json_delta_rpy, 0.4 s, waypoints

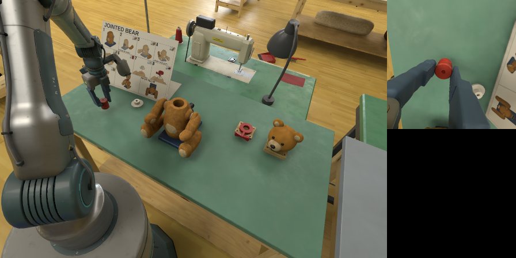R 539 189 926, 1 0 -100, 88 -47 1, 34. Base. Camera -94 -281 1551, 65 6 -75, 17 -98 6

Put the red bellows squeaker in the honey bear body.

{"arm": {"position": {"x": -19.5, "y": -98.5, "z": 119.3}, "rotation": {"roll": -0.4, "pitch": 0.0, "yaw": 22.8}, "grip": 0.00}, "base": {"forward": 0.0, "left": -0.1, "turn_left": 0.0}}
